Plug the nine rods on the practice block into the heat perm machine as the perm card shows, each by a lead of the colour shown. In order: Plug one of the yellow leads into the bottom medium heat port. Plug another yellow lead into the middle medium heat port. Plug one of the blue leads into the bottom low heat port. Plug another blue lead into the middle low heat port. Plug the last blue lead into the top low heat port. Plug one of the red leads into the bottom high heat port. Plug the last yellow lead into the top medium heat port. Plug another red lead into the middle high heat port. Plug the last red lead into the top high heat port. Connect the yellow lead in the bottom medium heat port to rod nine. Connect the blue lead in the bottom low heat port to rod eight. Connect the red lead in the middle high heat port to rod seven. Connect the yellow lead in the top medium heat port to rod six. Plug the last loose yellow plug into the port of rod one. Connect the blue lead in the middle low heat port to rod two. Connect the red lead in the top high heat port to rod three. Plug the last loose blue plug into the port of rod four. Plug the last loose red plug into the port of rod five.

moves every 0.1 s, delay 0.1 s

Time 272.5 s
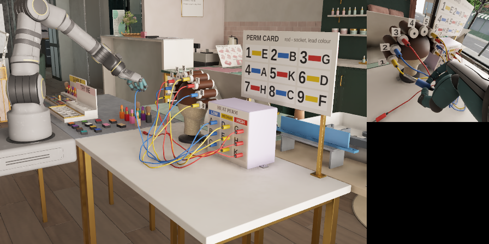C515 R457568644525588541586500449003t515527590i515549592m506538554e378493583

R531470494500525500500
R534480498500524500500
R537490503500523500500t501505498i501495497
R535500505500519500500t501506498i501494497m500500499e524524533
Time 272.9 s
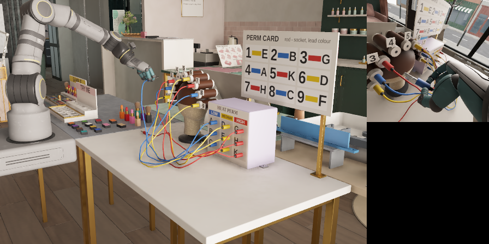C515 R468559642534588532568500427003t515527590i515549592m506538554e381497592

R530504505500515500500t501507497i501493496e525521524
R519504503t501508497i502492496
Rt501509496i502491495
R503501500
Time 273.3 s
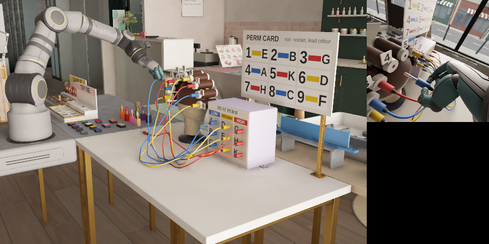C515 R477560644539588526556500417003t515527590i515549592m506538553e387502598

Rt501506498i501494497m500500499
Rt501503499i500496498
Rm500500501
R502500501500501500500
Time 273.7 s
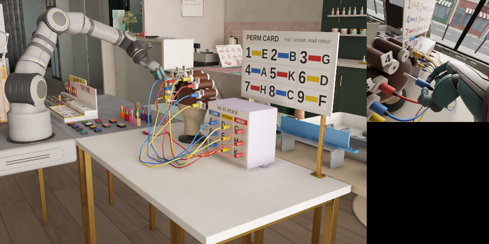C515 R477560644539588526556500417003t515527590i516549592m506538553e388503598

R506500503500503500500
R509502505500504501500
R511502506501505501500e514511507
R511502506e515510505
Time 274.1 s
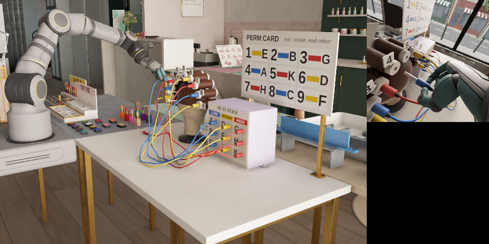C515 R478561645540588525554500416004t515527590i515549592m506538554e389504600

R510501505e514508503
R509500504500501500500e511506503
R508500504e510505502
R507500503e508504502
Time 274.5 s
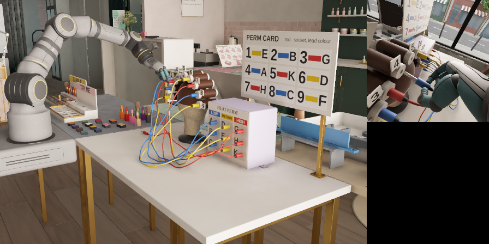C515 R482561647540588525551501414004t515527590i515549592m506538554e394507601

Re505503501
R502499501
hold
hold
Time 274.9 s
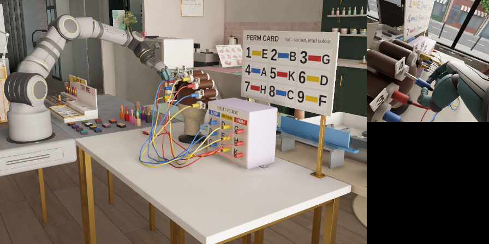C515 R483561648540588524551501414004t515527590i515549592m506538554e396509602

R501496500
R503493500t500507497i501494497m500500501
R505493502t501510495i502491494e507502498
R508495503t501511495i502490494m500500499e511505499
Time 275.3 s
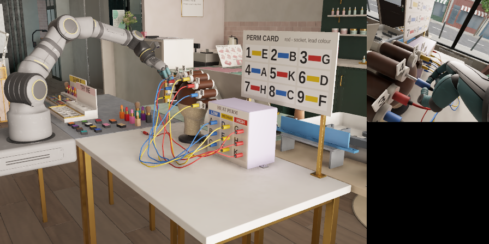C515 R484560648540588524551501414003t515528590i515549592m506538555e396509602

R509499505e512507501
R509500506e512509502
R510501507t502511495i502489494e512510503
R511501508t503514494i503487493e512511503
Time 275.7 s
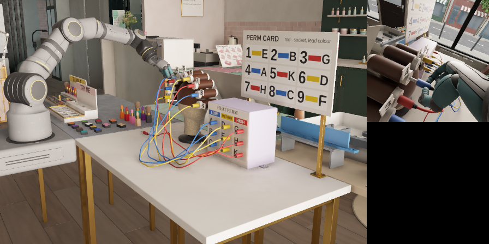C515 R486559649540588524550501414002t514528590i515549591m506538553e399510602

R511501507t503516492i503485491e512512504
R512500508t504517491i504483489e512513504
R513501509t504519489i504481487e513514504
R513501509t505520488i505480486e513514504
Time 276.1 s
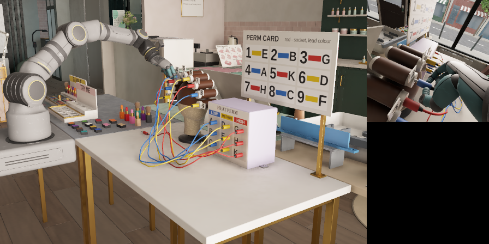C515 R488559651540588524550501414001t513529589i515549591m506538553e403514602

R510501506t505520488m500500499
Ri505479485
Rt505520488
hold
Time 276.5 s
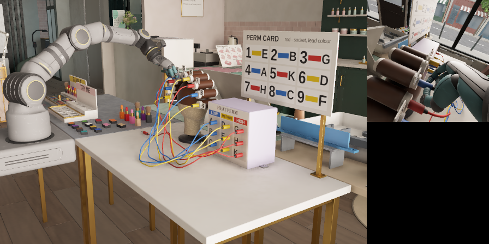C515 R490559652540588524550501413001t512530589i515549591m506538552e405516603

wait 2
R503501501t506516491i504482488
R500500498t505513494i503485491
R499500498t505510495i503487493
R499500498t503508497i502491496
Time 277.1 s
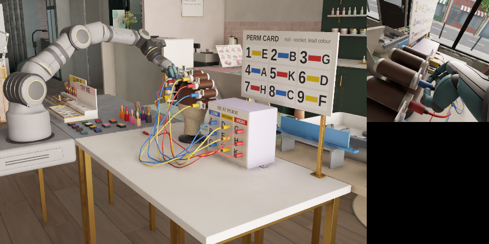C515 R490559652540588524550501413001t511529589i515549591m506538552e405516603

R500500499t501503499i501497499
R501500500t499500500i500501500
Rt499499499
Rt499499499i499501499
